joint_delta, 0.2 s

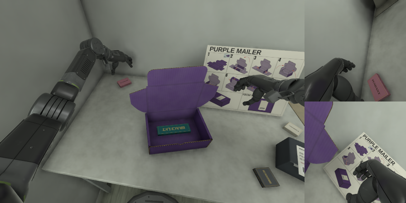R joints 89 82 -86 116 65 -40 30, 503 -340 160, 25 7 -97, 93 25 26, 51, tips 15 14 124, 21 80 126, 4 80 126, -13 80 122, -27 83 109. L joints 72 18 -32 43 58 -62 -54, 739 211 109, 31 11 -95, -60 80 -10, 96, tips 15 11 123, 21 -105 125, 4 -105 125, -13 -105 122, -28 -102 104. Torso joints 257. Base. Head 3 44. Camera 110 3 544, 67 4 -75, 5 -100 0

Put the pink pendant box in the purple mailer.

R500500500500500500500501t500500501i500500500m500500500r500500500l500500499 L483495502488501522483500t500499500i500500500m500500500r500500500l500499500 B500500500
